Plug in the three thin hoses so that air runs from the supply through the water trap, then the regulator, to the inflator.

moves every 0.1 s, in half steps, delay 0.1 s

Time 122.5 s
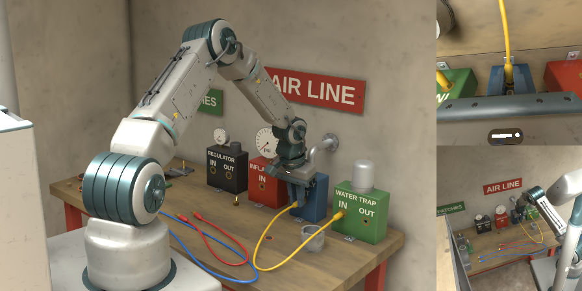C518 R554653581515597516427500568013e496537529

hold
R527500528
hold
hold
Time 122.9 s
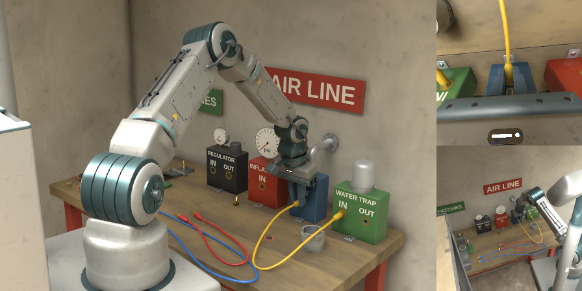C518 R555652582515598516427500569013e496538530

R515500517506500494500
R505502504502500496500
R500502500
R498502497503500498500
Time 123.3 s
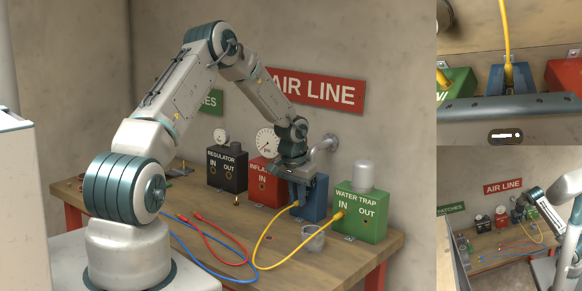C518 R555652582515598515427500569013e496537529

R498502497
hold
hold
R500500500500500500500 B500500500
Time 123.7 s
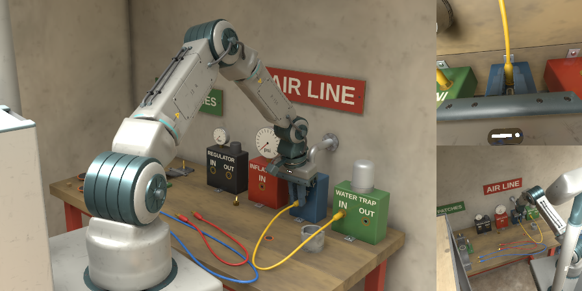C518 R555652582515597516427500569013e496537529

hold
hold
hold
R500500500500500500517
hold
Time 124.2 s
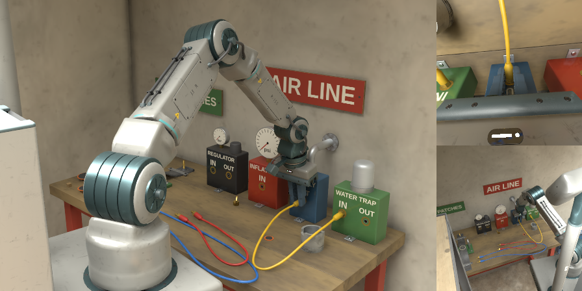C518 R555652582515598516427500569013e496537529

hold
hold
R498494497
R496482493
R484466493501494497500
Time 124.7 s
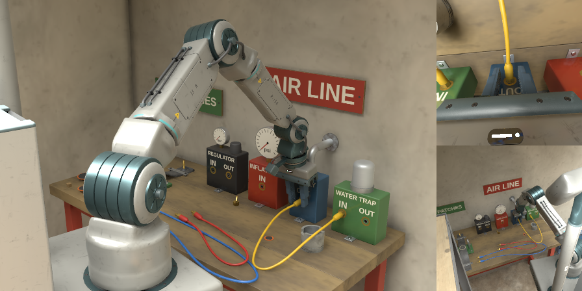C518 R555652582515598516427500569030e496536529

R458450498501482497500
R431450503502468499500
R413468507502458499500
R403486511502452499500
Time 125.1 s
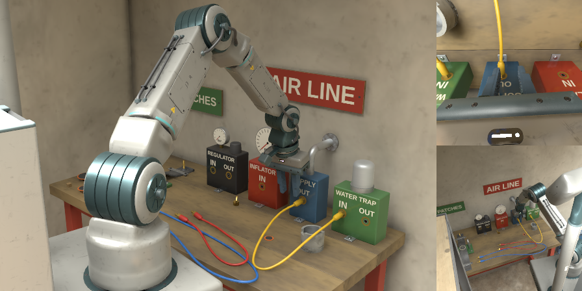C518 R546643582514597519419500559030e491527524

R397494512502448499500
R399494511502448499500
R400494510503448501500
R401496512503448501500
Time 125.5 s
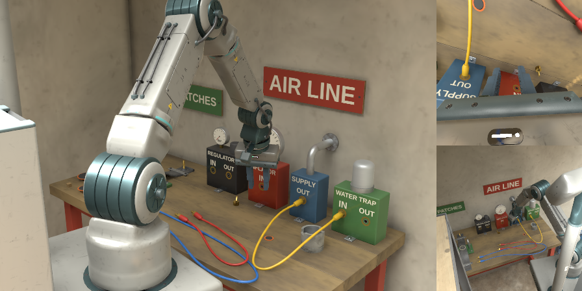C518 R525641584507597524403501525030e487520519

R401500512503450501500
R403510511503450501500
R411520508503448501500
R419530506503450501500
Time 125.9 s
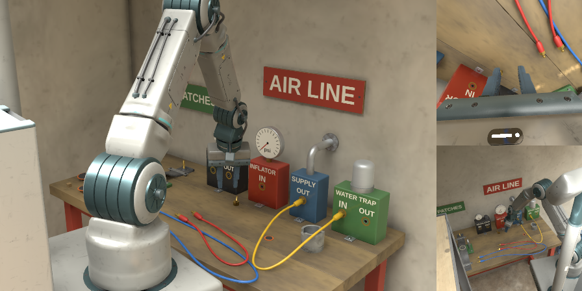C518 R503641586497596527401500486030e486517516

R428542505503452501500
R439546505501458502500
R462536503501472502500
R479522501501484502500
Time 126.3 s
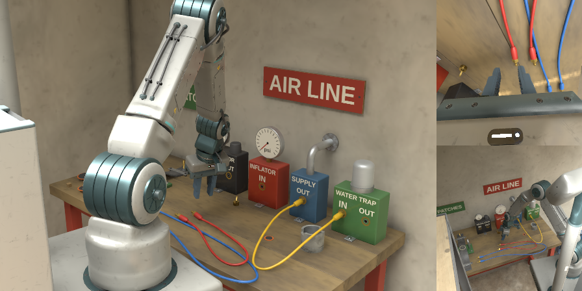C518 R489648587488596526410500456030e490522520

R490510499
R498504501500498500500
R500500500
hold
